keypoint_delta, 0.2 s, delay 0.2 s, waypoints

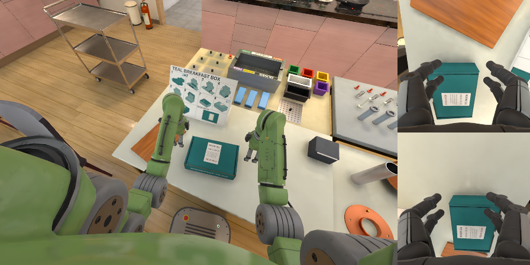R 252 674 324, 2 100 7, -22 7 -97, 84, tips 18 -50 147, 18 50 146, -18 50 147, -18 -50 147. L -90 675 404, 2 100 7, 23 -7 97, 84, tips 18 50 147, 18 -50 147, -18 -50 147, -18 50 147. Base. Camera 1614, 0 85 53, 100 0 0

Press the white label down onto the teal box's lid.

done
